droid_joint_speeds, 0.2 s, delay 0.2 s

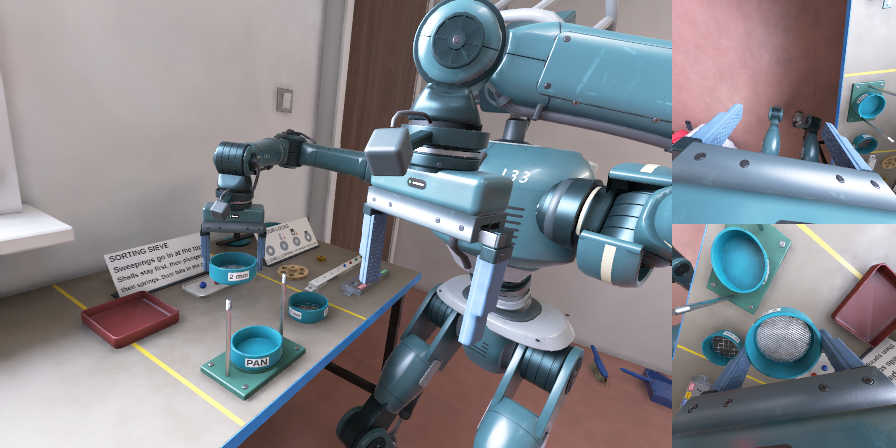R joints 97 61 -95 105 -87 90 -21, 445 -297 143, 0 0 -100, 90 -43 0, 91. L joints 116 36 -95 94 -68 98 -121, 457 150 291, 0 0 -100, 0 -100 0, 110. Torso joints 309. Base. Camera 708 329 439, -61 -74 -28, -78 61 10

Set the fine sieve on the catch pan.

[0.31, -0.49, 0.02, -0.10, 0.31, 0.15, 0.41, 0.22, 0.02, -0.01, 0.01, -0.02, 0.01, 0.02, -0.01, 0.00, -0.011, 0.000, 0.000, 0.00]
